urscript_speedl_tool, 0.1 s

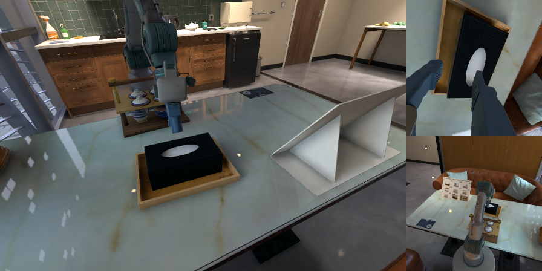R -91 300 482, 10 95 -30, 30 -31 -90, 60. Base. Camera 1187, -2 56 83, 100 3 0

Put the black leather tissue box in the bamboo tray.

speedl(in_tool([-0.012, -0.021, -0.262, 0.00, 0.00, 0.00]), a=5)
rq_move(0)
set_base([0.000, 0.000, 0.00])
